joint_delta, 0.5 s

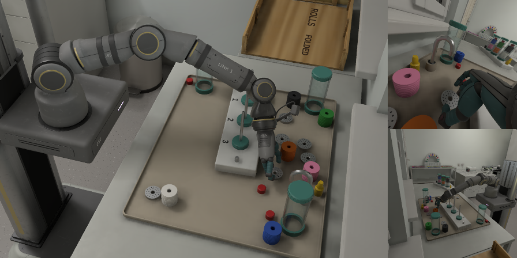R joints -25 69 -30 52 -18 56 128, 670 -6 21, 41 -4 -91, -8 -100 0, 31, tips 13 10 91, 13 69 91, 5 37 62. Torso joints 474. Base. Camera 687 -839 969, -20 68 -70, 96 28 0

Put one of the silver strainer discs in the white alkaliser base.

R502524500493501488512491t500502500i501490500m500499500 B500500500
